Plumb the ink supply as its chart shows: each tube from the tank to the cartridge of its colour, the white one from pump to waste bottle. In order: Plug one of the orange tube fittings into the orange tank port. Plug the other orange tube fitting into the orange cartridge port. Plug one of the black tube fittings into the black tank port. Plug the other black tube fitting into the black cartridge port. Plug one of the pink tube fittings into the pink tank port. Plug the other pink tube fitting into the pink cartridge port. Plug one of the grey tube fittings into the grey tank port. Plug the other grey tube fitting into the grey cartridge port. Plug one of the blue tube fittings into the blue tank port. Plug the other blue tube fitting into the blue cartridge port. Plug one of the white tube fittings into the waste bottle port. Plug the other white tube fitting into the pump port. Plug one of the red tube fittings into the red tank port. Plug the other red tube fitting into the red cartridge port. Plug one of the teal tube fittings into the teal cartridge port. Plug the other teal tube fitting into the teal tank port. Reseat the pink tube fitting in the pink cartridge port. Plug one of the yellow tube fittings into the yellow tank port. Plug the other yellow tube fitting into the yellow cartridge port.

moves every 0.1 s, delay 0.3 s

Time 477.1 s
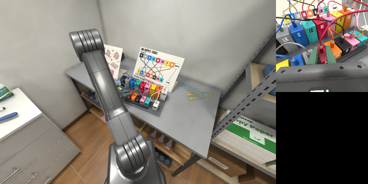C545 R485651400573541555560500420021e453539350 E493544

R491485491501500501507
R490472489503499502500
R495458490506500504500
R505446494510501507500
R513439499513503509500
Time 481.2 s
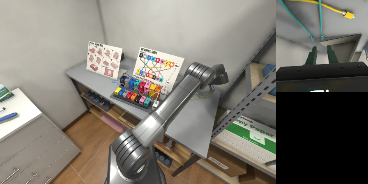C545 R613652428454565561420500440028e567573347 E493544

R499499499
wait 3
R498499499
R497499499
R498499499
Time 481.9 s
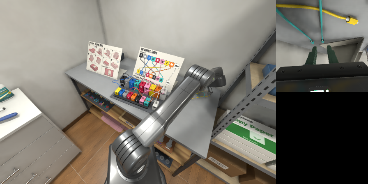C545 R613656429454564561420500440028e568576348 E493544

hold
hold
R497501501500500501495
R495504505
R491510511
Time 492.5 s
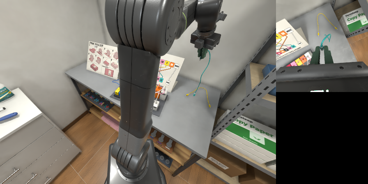C545 R584567382536591523556499417011e501510301 E493544

hold
hold
hold
hold
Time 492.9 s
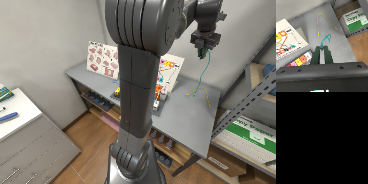C545 R584567382536591523556499417011e501510301 E493544

hold
hold
hold
hold
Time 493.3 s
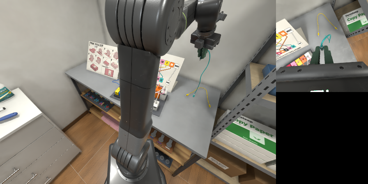C545 R584567382536591523556499417011e501510301 E493544

hold
hold
hold
hold
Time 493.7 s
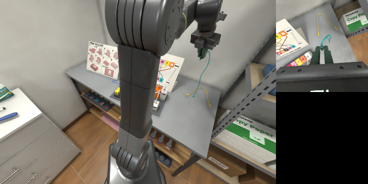C545 R584567382536591523556499417011e501510301 E493544

hold
hold
hold
hold
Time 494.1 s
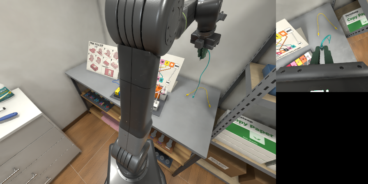C545 R584567382536591523556499417011e501510301 E493544

hold
hold
hold
hold
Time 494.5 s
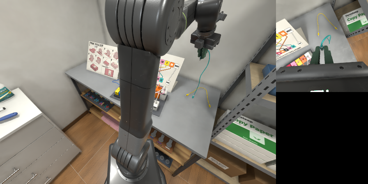C545 R584567382536591523556499417011e501510301 E493544

hold
hold
hold
hold
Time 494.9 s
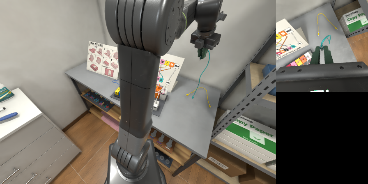C545 R584567382536591523556499417011e501510301 E493544

hold
hold
hold
hold
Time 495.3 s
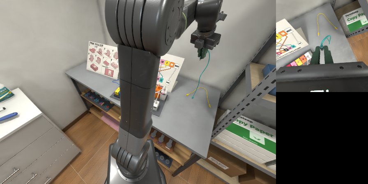C545 R584567382536591523556499417011e501510301 E493544

hold
hold
hold
R494501498
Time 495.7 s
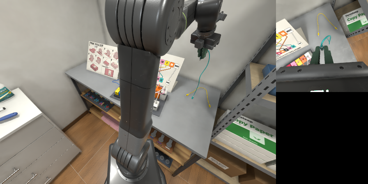C545 R584567382536591523556499417011e501510301 E493544

R487504497
R476509496
R468517496
R465531496497501499500
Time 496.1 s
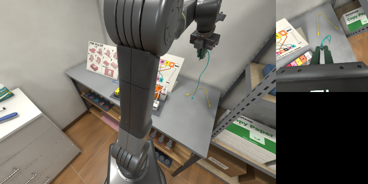C545 R582568382536591523556499417011e500509300 E493544

R466544496494502498500
R463549498493503495500
R459546498494503491500
R455542498497502487500
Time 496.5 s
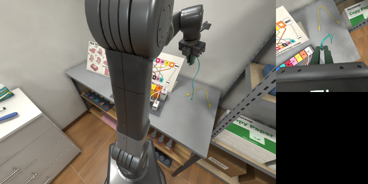C545 R570577381537591520555496416011e496509296 E493544

R454539498501500485500
R453538498505497486500
R453539498508495488500
R454541498510494491500
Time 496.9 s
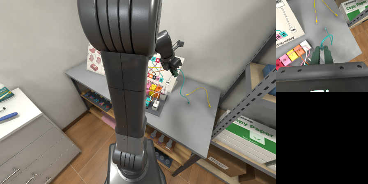C545 R550599381554583512549481415011e493509296 E493544

R455543498511493495500
R456545498511492500500
R457547497509492504500
R461550496505494507500
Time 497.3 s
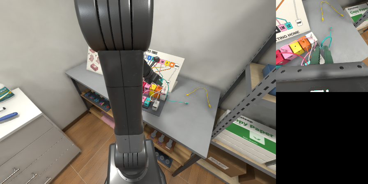C545 R530616380564572527553484417011e490509301 E493544

R469551498502497509500
R487546502500502508500
R504536506499506506500
R512521509499505504500
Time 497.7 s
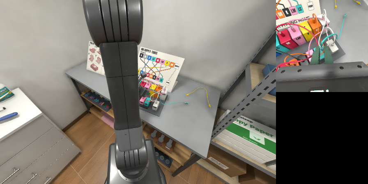C545 R515634379557572539561494421011e487511312 E493544

R512508508500503502500
R508501504
hold
hold
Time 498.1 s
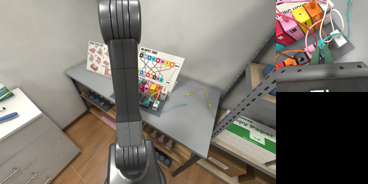C545 R516647381554577535557498418011e488517329 E493544

hold
hold
hold
R500500500
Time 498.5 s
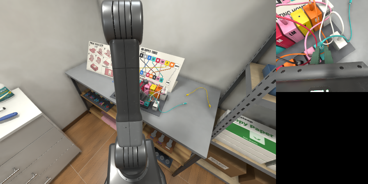C545 R517647382554577535556498417011e489518330 E493544

hold
hold
hold
hold
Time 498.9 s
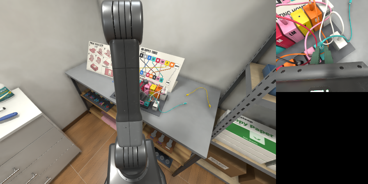C545 R517647383554577535556498417011e489518330 E493544

hold
R500502499
R500504499501500500500
R500506500
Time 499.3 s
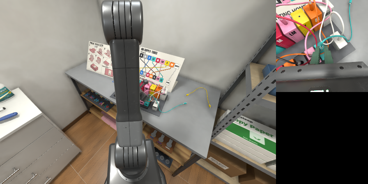C545 R517647383554577535556498417011e489518330 E493544

R500508500
R500509500
R500511499
R501511500
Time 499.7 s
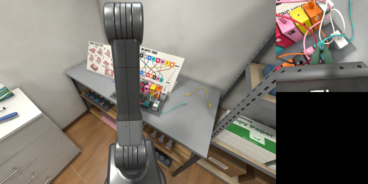C545 R517649383554576535556499417011e490519332 E493544

R501510500
hold
hold
R500503499
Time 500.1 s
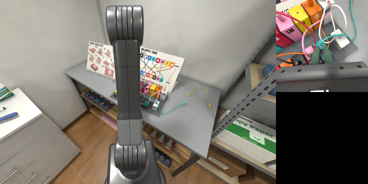C545 R517652383555575536556499417011e490521336 E493544

R500500499
R500499499
hold
hold
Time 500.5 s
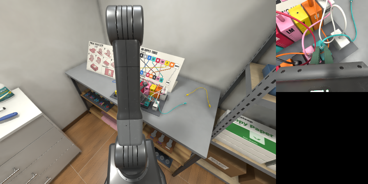C545 R517651383555576536556499417011e490521336 E493544

R500499499500500500510
hold
hold
hold
R500499499
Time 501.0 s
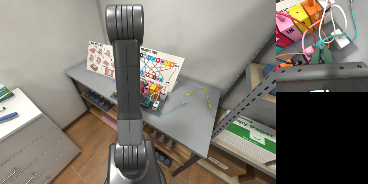C545 R517651383554576536556499417013e490520335 E493544

R497494498
R495487496500499500507
R493475493501495498500
R494462492502490496500
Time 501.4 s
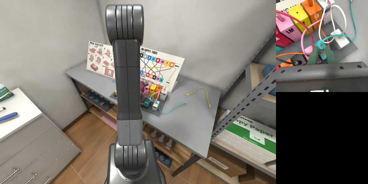C545 R517651382554576536556499417021e490520335 E493544

R499448493502483491500
R506439495501477486500
R514436497499474479500
R521437499496474473500
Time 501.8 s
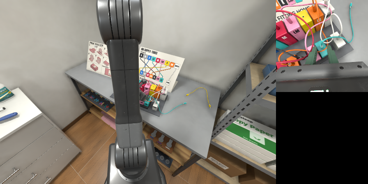C545 R515641380553574540562498422028e488514321 E493544

R532444500491476468500
R544453500485479464500
R553467500478482462500
R557480501473485463500
